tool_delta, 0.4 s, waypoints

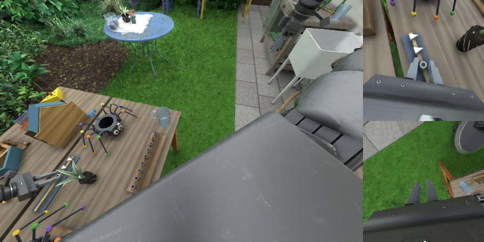R 429 291 586, -12 99 6, -45 0 -89, 16. L -652 678 97, 48 70 53, 74 0 -67, 25. Base. Camera 718, 0 84 54, 100 0 0

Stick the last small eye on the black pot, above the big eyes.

R500500500 L500500500500500500484 B500500500
